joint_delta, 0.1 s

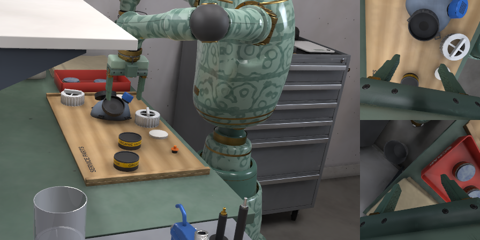R joints 116 74 -114 129 -121 98 -136, 374 -322 137, 0 0 -100, 35 94 0, 86. L joints 110 51 -111 118 -112 83 -39, 438 203 120, 3 -11 -99, -98 -17 -1, 83. Torso joints 305. Base. Camera 631 1540 570, -25 -90 -35, -97 23 11

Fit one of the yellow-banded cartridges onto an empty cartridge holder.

R500499500500500501500500 L518578456501473524414500 B500500500
